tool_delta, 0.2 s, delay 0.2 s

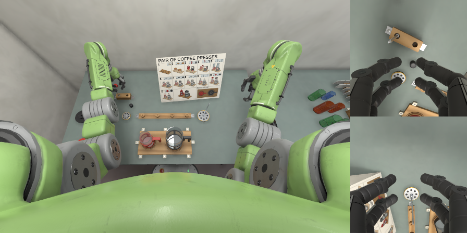R 374 594 390, -1 100 0, 0 0 -100, 37, tips 18 -27 146, 18 27 146, -18 27 146, -18 -27 146. L -350 689 504, 1 100 -1, 91 0 42, 22, tips 18 19 147, 18 -19 147, -18 -19 147, -18 19 147. Base. Head 0 66. Camera 856, 0 91 40, 100 0 0

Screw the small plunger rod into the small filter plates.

R499500500500500500499i500500500m500500500r500500500 L527468506500501490499t500500500i500500500m500501500r500499500 B500500500 E500500
